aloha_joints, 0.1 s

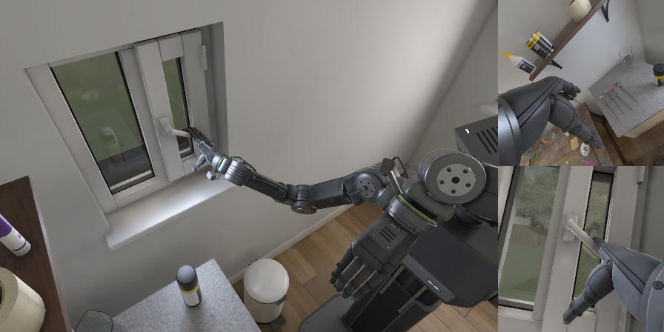R joints 8 34 37 104 -31 -58 73, 417 -694 389, 53 -67 -52, -21 -70 68, 81, tips 5 -16 100, 23 124 77, 4 132 82, -16 124 79, -33 105 69. L joints 163 7 -115 85 -51 77 -115, 402 -39 646, 0 0 -100, -100 0 0, 81, tips 13 10 103, 18 -89 104, 3 -90 105, -11 -90 102, -24 -88 86. Torso joints 893. Camera 689 47 1120, -40 -57 -72, -82 57 2
[2.854, 0.122, -2.011, 1.485, -0.891, 1.344, -2.002, 1.00, 0.013, 0.010, 0.103, 0.018, -0.089, 0.104, 0.003, -0.090, 0.105, -0.011, -0.090, 0.102, -0.024, -0.088, 0.086, 0.136, 0.594, 0.638, 1.818, -0.543, -1.015, 1.270, 1.00, 0.005, -0.016, 0.100, 0.023, 0.124, 0.077, 0.004, 0.132, 0.082, -0.016, 0.124, 0.079, -0.033, 0.105, 0.069, 0.893]

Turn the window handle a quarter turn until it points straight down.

[2.853, 0.123, -2.011, 1.484, -0.891, 1.345, -2.004, 1.00, 0.013, 0.010, 0.103, 0.018, -0.089, 0.104, 0.003, -0.090, 0.105, -0.011, -0.090, 0.102, -0.024, -0.088, 0.086, 0.271, 0.507, 0.608, 1.706, -0.637, -0.940, 1.484, 1.00, 0.005, -0.016, 0.100, 0.016, 0.116, 0.086, 0.000, 0.124, 0.091, -0.018, 0.119, 0.085, -0.026, 0.099, 0.076, 0.891]
